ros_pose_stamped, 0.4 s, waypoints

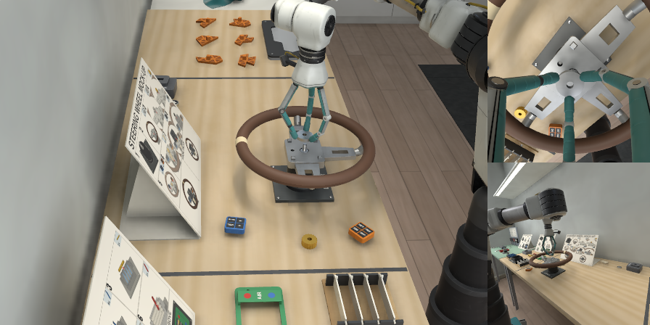R 407 -238 162, 0 0 -100, -99 -17 0, 34, tips 0 -22 199, 21 13 199, -20 13 199. Base. Camera 675 1003 957, -8 -81 -58, -100 8 2
pose: {position: {x: 0.4068, y: -0.2378, z: 0.1615}, orientation: {x: -0.765, y: 0.644, z: -0.001, w: 0.002}}
gripper: {position: 0.0344}
thumb: {thumb_x: 0.0000, thumb_y: -0.0221, thumb_z: 0.1989}
index: {index_x: 0.0214, index_y: 0.0127, index_z: 0.1991}
middle: {middle_x: -0.0202, middle_y: 0.0125, middle_z: 0.1989}
base: {forward: 0.0000, left: 0.0000, turn_left: 0.000}

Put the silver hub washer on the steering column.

pose: {position: {x: 0.4019, y: -0.2409, z: 0.1463}, orientation: {x: -0.765, y: 0.644, z: 0.000, w: -0.001}}
gripper: {position: 0.0200}
thumb: {thumb_x: 0.0000, thumb_y: -0.0121, thumb_z: 0.1957}
index: {index_x: 0.0044, index_y: 0.0047, index_z: 0.1942}
middle: {middle_x: -0.0032, middle_y: 0.0055, middle_z: 0.1939}
